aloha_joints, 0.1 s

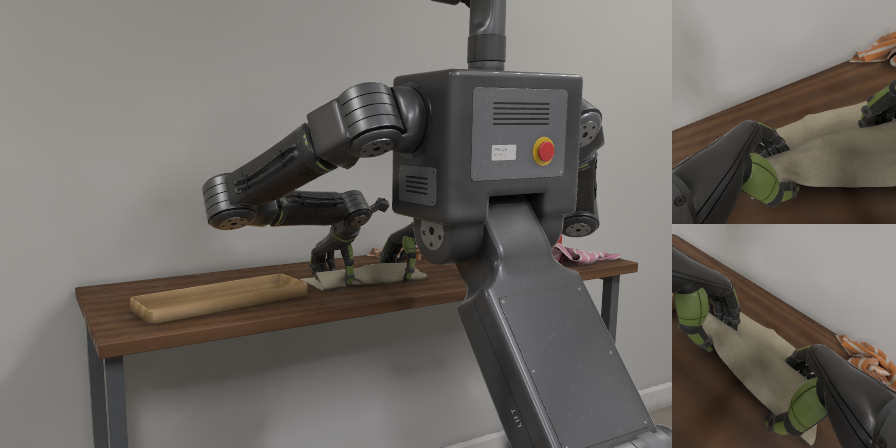R joints 31 41 -57 118 24 -65 60, 432 -86 19, -1 25 -97, 99 16 3, 66, tips 15 6 124, 21 87 126, 4 88 126, -13 88 121, -27 90 109. L joints 58 33 -91 115 16 -79 107, 451 56 19, 10 -22 -97, -97 -22 -5, 40, tips 15 -19 124, 21 -74 125, 4 -74 125, -12 -75 122, -28 -77 109. Torso joints 405. Base. Camera -835 729 376, 88 -45 -16, -46 -89 0
[1.019, 0.584, -1.595, 2.009, 0.274, -1.381, 1.864, 0.42, 0.015, -0.019, 0.124, 0.021, -0.074, 0.125, 0.004, -0.074, 0.125, -0.012, -0.075, 0.122, -0.028, -0.077, 0.109, 0.541, 0.712, -0.992, 2.065, 0.417, -1.130, 1.053, 0.69, 0.015, 0.006, 0.124, 0.021, 0.087, 0.126, 0.004, 0.088, 0.126, -0.013, 0.088, 0.121, -0.027, 0.090, 0.109, 0.405, 0.000, 0.000, 0.000]

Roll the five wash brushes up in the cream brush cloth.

[1.025, 0.584, -1.586, 2.017, 0.282, -1.393, 1.862, 0.40, 0.015, -0.020, 0.124, 0.021, -0.073, 0.125, 0.004, -0.074, 0.125, -0.012, -0.074, 0.122, -0.028, -0.076, 0.109, 0.553, 0.714, -0.985, 2.077, 0.432, -1.148, 1.051, 0.51, 0.015, 0.018, 0.125, 0.021, 0.078, 0.126, 0.004, 0.078, 0.126, -0.013, 0.077, 0.121, -0.027, 0.081, 0.109, 0.405, 0.000, 0.000, 0.000]
